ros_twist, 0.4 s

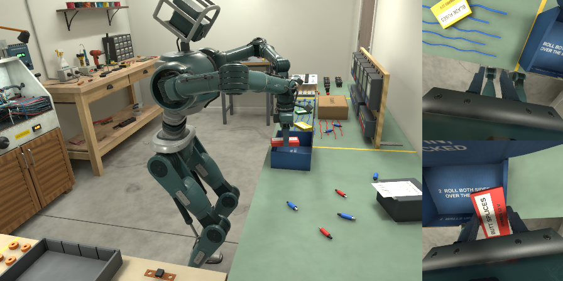R 450 -127 112, 0 -1 -100, 16 -99 1, 55. L 412 174 137, 0 0 -100, -4 -100 0, 32. Base. Camera 515 -1283 607, -28 88 -39, 96 27 -8

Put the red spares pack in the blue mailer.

right_twist: {linear: {x: 0.031, y: 0.240, z: -0.003}, angular: {x: 0.02, y: 0.01, z: -0.38}}
right_gripper: {position: 0.052}
left_twist: {linear: {x: 0.000, y: 0.000, z: 0.000}, angular: {x: 0.00, y: 0.00, z: 0.00}}
left_gripper: {position: 0.032}
cmd_vel: {linear: {x: 0.000, y: 0.000}, angular: {z: 0.000}}
